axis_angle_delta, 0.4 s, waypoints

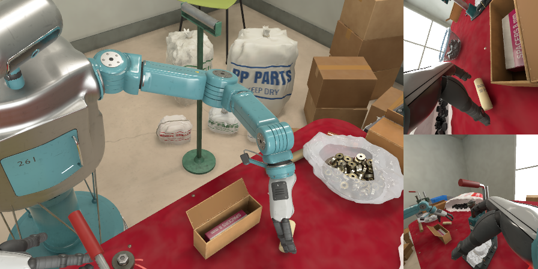R 587 -79 251, -17 82 -55, 92 33 21, 96, tips 15 -12 123, 21 106 124, 4 106 125. L 705 385 47, 25 27 -93, -70 71 2, 96, tips 15 12 123, 21 -102 125, 4 -107 125. Camera 1001 -112 827, -58 46 -67, 61 79 1

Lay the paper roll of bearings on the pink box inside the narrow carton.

right position: 0.0 0.0 0.0
left position: 0.0 0.0 -2.8; rotation: -0.11 0.02 -0.99 14.9; thumb: 0.0 0.0 0.0; index: 0.0 -0.4 -0.1; middle: 0.0 0.0 0.0
